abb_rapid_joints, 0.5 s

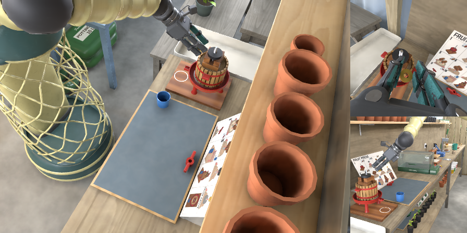R joints 115 3 62 112 -130 -58 -74, 688 258 274, 68 29 -68, 39 -92 0, 30. Torso joints 776. Base. Camera 962 -488 1010, -22 49 -84, 86 51 8
MoveAbsJ [115.0,3.5,61.8,111.9,-130.2,-57.9,-73.8], vmax, fine, tool0;
g_MoveTo 30.4;
Set_torso [776.3];
Set_base [0.0,0.0,0.0];

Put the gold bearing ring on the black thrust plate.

MoveAbsJ [114.7,-0.3,62.5,101.5,-125.5,-51.6,-82.2], vmax, fine, tool0;
g_MoveTo 0.0;
Set_base [0.1,0.0,0.0];
